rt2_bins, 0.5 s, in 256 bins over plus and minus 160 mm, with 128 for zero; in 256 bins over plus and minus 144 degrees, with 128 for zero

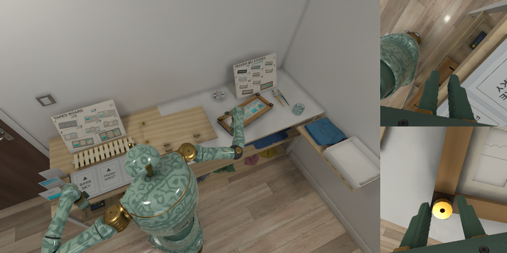R 63 -720 62, 0 0 -100, 28 -96 0, 36. L 342 328 147, 0 0 -100, 100 2 0, 14. Base. Camera -324 153 1382, 40 -41 -82, -73 -68 -1

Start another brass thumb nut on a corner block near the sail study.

0 135 132 138 129 127 129 171 128 128 128 128 128 128 223 128 128 128
